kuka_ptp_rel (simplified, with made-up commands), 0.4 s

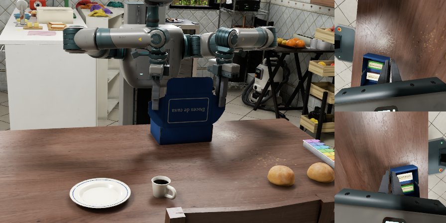R joints 105 27 -91 86 102 -96 -11, 656 -135 162, 0 0 -100, -94 33 0, 9. L joints 106 27 -94 87 104 -94 -9, 653 130 162, 0 0 -100, 93 36 0, 8. Torso joints 515. Base. Camera 2174 -563 672, -90 28 -32, 28 96 5

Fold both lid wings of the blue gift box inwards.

R: PTP_REL {A1 2.27, A2 0.26, A3 -2.78, A4 3.47, A5 2.24, A6 2.49, A7 32.61}
R: GRIP(9.2)
L: PTP_REL {A1 2.09, A2 -0.01, A3 -2.37, A4 3.13, A5 1.86, A6 2.28, A7 32.19}
L: GRIP(8.6)
